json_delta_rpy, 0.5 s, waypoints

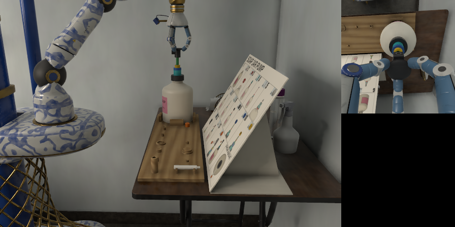R 511 296 341, 0 1 -100, 55 83 0, 34, tips 0 -24 145, 23 13 146, -22 13 146. Base. Camera 545 -1135 476, -5 96 -29, 100 4 -1

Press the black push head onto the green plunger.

{"arm": {"position": {"x": -0.3, "y": -0.5, "z": -8.0}, "grip": 0.14, "thumb": {"thumb_x": 0.0, "thumb_y": 27.7, "thumb_z": -15.3}, "index": {"index_x": -34.4, "index_y": -19.8, "index_z": -23.7}, "middle": {"middle_x": 34.7, "middle_y": -20.7, "middle_z": -24.5}}}
